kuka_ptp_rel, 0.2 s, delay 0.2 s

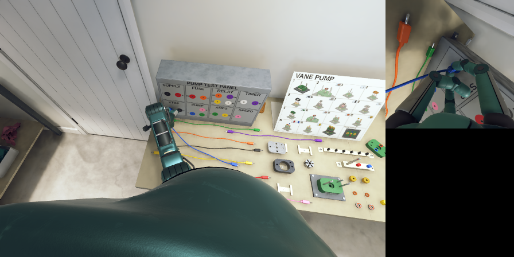R joints -39 23 72 -5 -85 28, 546 292 929, 76 14 -63, 62 12 78, 20, tips 0 29 105, 13 7 149, -10 6 147. Torso joints 811. Base. Head 18 61. Camera 92 21 1689, 47 15 -87, 32 -95 0

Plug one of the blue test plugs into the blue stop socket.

PTP_REL {A1 -0.11, A2 -0.46, A3 0.78, A4 -0.12, A5 -0.13, A6 0.28}
GRIP(5.2)
